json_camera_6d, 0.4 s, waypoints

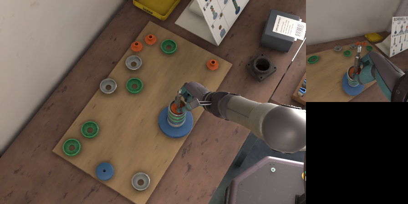R 82 9 1481, -49 46 74, -22 -89 41, 6, tips 15 31 124, 16 58 126, 7 45 63, -10 43 56, -22 42 51. Camera 1500, 1 -42 -91
{"arm": {"position": [0.082, 0.009, 1.481], "rotation": [-0.841, -0.038, -0.540, -0.221, -0.887, 0.405], "gripper": 0.006, "thumb": [0.015, 0.031, 0.124], "index": [0.016, 0.058, 0.126], "middle": [0.007, 0.045, 0.063], "ring": [-0.010, 0.043, 0.056], "little": [-0.022, 0.042, 0.051]}}

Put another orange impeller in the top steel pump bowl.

{"arm": {"position": [0.081, 0.009, 1.481], "rotation": [-0.841, -0.037, -0.539, -0.221, -0.887, 0.406], "gripper": 0.007, "thumb": [0.015, 0.028, 0.124], "index": [0.016, 0.060, 0.126], "middle": [0.007, 0.045, 0.063], "ring": [-0.010, 0.043, 0.056], "little": [-0.021, 0.041, 0.051]}}
